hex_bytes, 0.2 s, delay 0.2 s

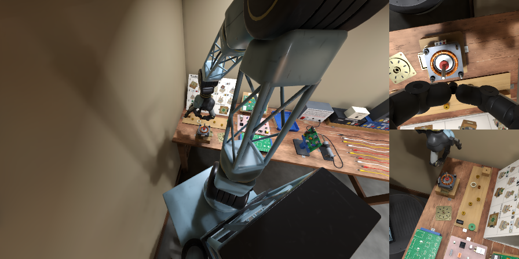R 48 606 554, -5 100 3, -92 -6 40, 4, tips 0 -15 158, 30 101 173, 0 12 160, -30 100 174. Base. Camera 836, 0 80 60, 100 0 0

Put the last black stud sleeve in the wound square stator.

81A7EEA00800800800FFF800800800800800800800800800800800800800800800
